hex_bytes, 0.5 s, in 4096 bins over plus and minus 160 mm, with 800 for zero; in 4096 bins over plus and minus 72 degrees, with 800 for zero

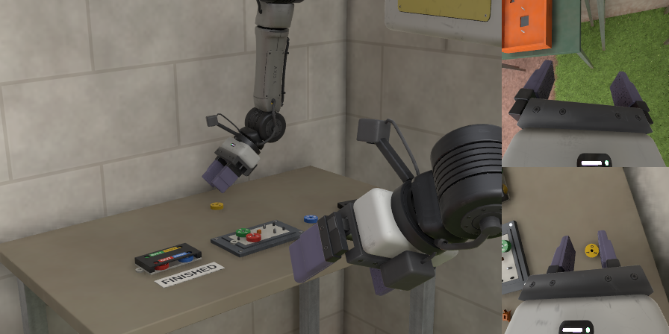R -92 500 1588, -67 66 -35, -46 0 89, 40. L 84 302 670, -58 65 49, 81 37 46, 94. Base. Camera 566, -1 28 96, 100 3 0

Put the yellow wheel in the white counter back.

79C8338518347E57D2931800800800800800800000800800800
